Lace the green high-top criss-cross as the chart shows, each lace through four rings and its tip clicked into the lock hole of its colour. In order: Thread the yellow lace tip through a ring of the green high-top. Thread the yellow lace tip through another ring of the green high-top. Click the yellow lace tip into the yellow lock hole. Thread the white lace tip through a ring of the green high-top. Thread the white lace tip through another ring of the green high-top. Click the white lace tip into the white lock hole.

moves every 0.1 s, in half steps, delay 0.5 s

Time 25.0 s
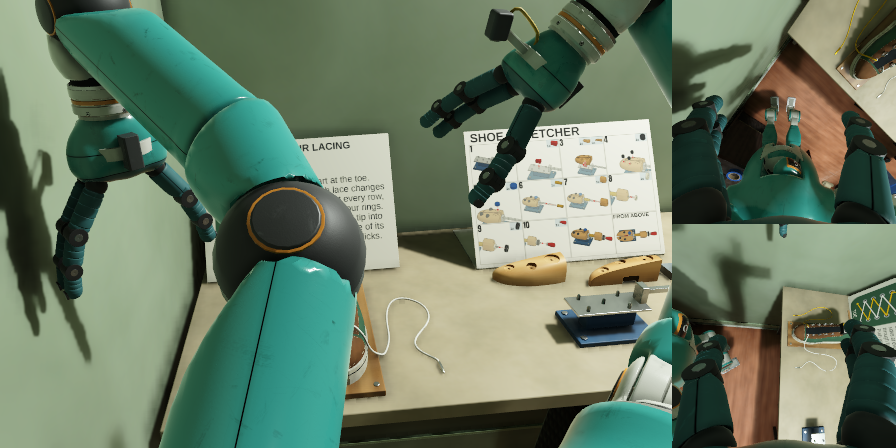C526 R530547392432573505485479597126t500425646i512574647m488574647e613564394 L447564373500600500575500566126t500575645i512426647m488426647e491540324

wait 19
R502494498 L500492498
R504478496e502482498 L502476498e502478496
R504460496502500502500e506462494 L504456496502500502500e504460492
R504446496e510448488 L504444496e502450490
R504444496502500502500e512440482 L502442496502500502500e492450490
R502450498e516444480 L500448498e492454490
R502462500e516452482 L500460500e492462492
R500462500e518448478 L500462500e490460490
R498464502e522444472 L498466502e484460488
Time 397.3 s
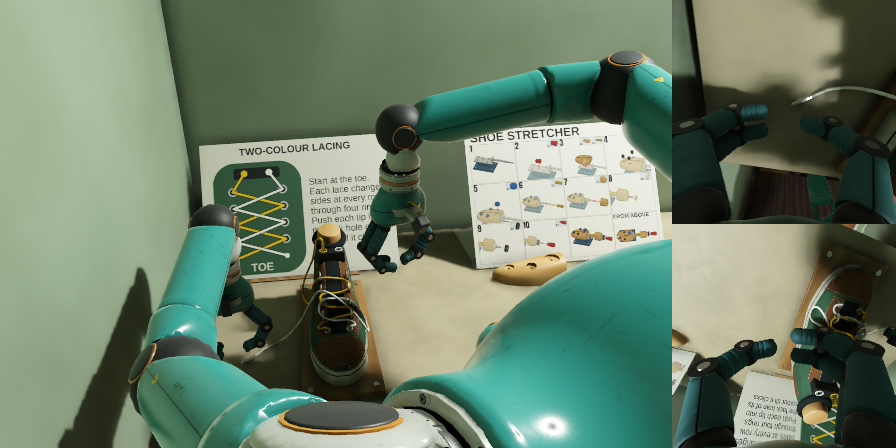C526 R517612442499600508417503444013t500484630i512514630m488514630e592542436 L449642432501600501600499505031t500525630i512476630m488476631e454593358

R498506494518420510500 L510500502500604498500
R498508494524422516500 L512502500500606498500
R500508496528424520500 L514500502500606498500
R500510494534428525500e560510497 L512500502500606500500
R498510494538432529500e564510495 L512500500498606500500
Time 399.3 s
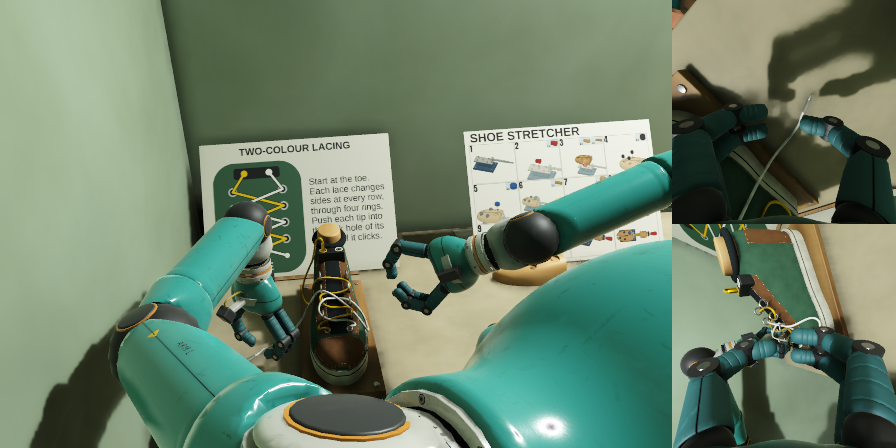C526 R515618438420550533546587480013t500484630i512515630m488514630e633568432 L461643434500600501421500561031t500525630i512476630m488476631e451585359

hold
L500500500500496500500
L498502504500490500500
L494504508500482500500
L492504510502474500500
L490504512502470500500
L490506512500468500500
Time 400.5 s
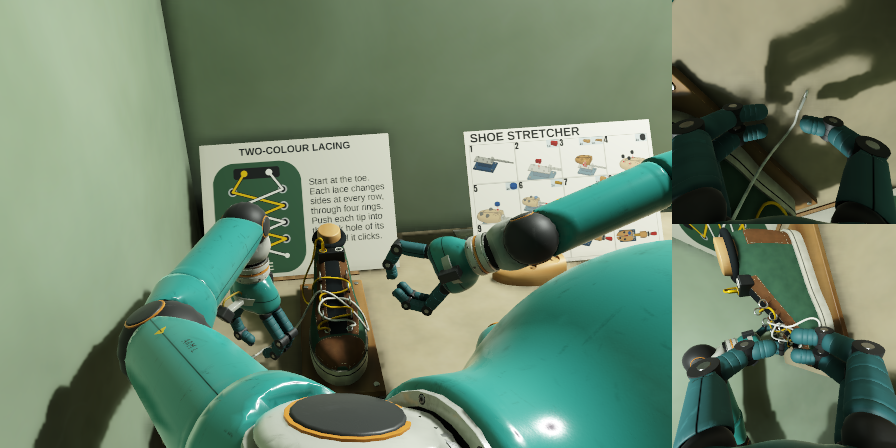C526 R515618438420550533546587481013t500484630i512515630m488514630e633568432 L459644436500600501413500549031t500525630i512476630m488476631e454585361

L498524502
L500520498500500500500
L500512500
hold
hold
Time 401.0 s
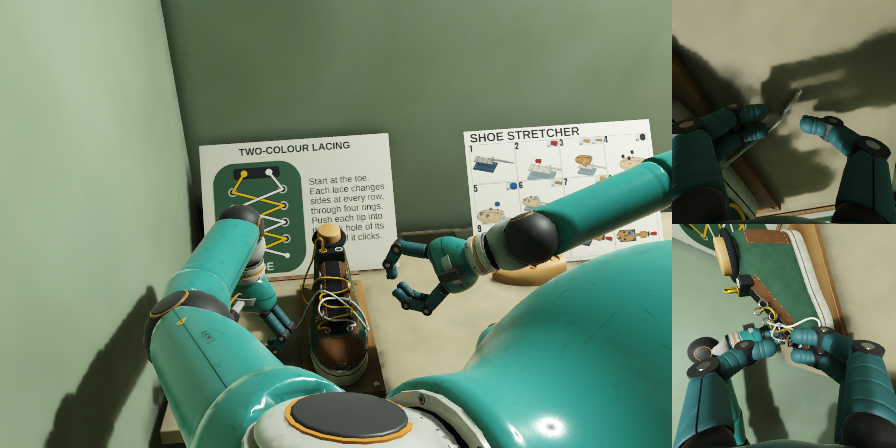C526 R515618438420550533546587481013t500484630i512515630m488514630e632568432 L457648440500600501404500526031t500525630i512476630m488476631e459585364

Lt500501500
Li500500501
hold
hold
L502504500t500495500i500504501m500504501
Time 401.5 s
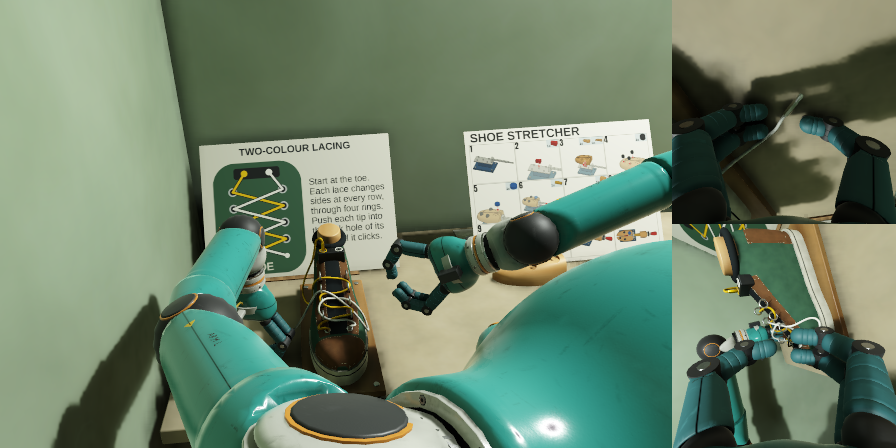C526 R515618438420550533546587481013t500484630i512515630m488514630e632568432 L456651440500600502403500526031t500525629i512476630m488476630e460586364

hold
Li500504500m500504500
Lt500497500i500505500m500505500
L498504500m500505500
Lt500498501i500504501
Lt500497501i500504501m500504501
Li500504501m500504501
Lt500496500i500505500m500505500
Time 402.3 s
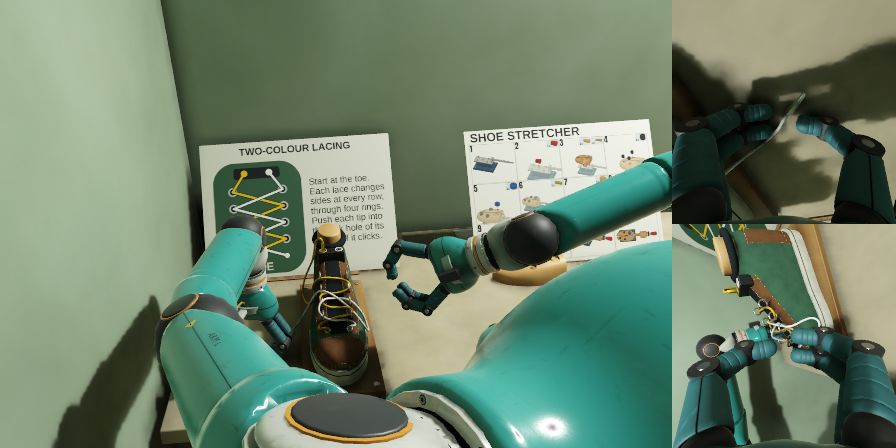C526 R515618438420550533546587481013t500484630i512515630m488514630e633568432 L457651440500600502403500526022t500520629i512481630m488481630e460586364

Lt500496500i500505500m500505500
Lt500496500i500505500m500505500
Lt500496500i500504500m500505500
Lt500496500i500504500m500505500
Lt500496500i500504500m500505500
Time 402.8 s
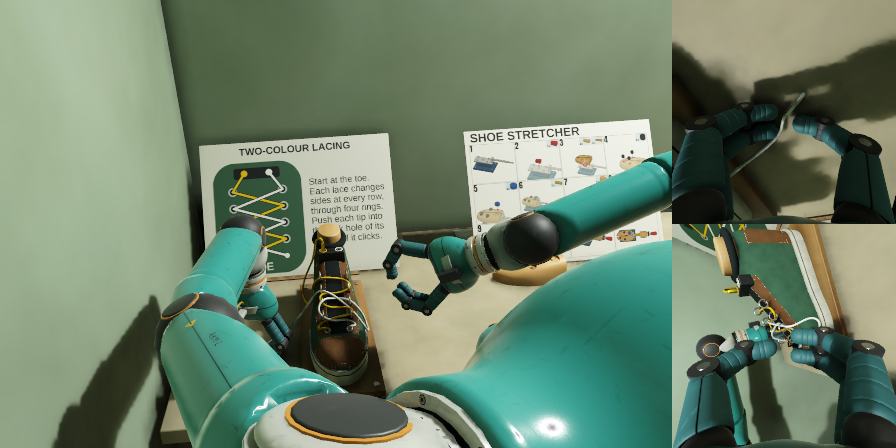C526 R515618438420550533546587481013t500484630i512515630m488514630e633568432 L457651440500600502403500526012t500516630i512487630m488488630e460586365

Lt500496501i500504501m500504501
Lt500496501i500504501m500504501
Lt500496500i500504500m500504500
Lt500498499i500502499m500502499
Lt500496497i500504498m500504498
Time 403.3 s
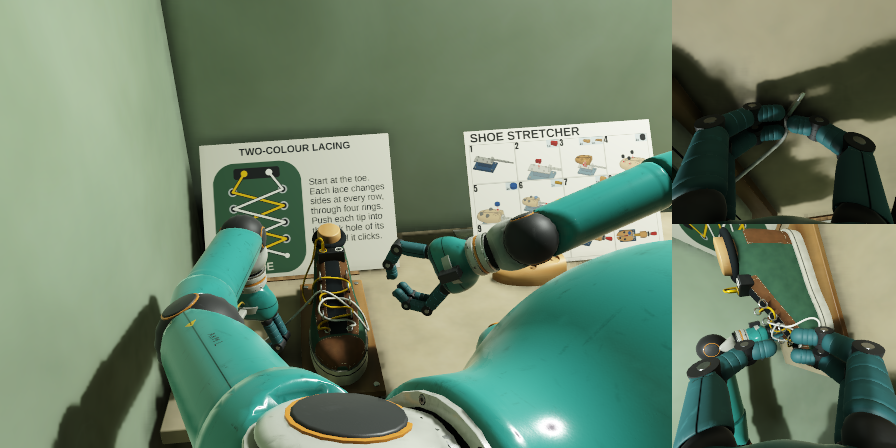C526 R515618438420550533546587481013t500484630i512515630m488514630e633568432 L457651440500600502403500526000t500510629i512494630m488495630e460586365

Lt500495496i500504497m500505497
Li500505497
Lt500494497
hold
Lt500495497
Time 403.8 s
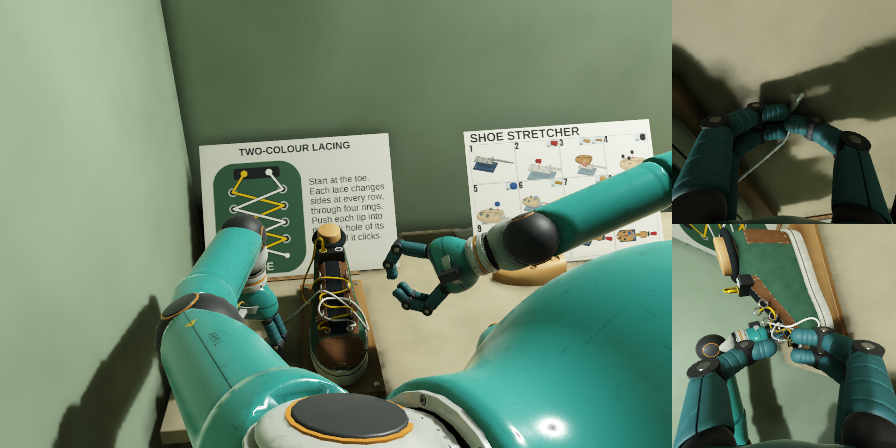C526 R515618438420550533546587481013t500484630i512515630m488514630e633568432 L457651440500600502403500526000t500508630i512496631m488497631e460586365

L498502500
L498498500
L498488500
L498476500t500496498i500504498m500503498
L500470500t500498499i500503499m500502499
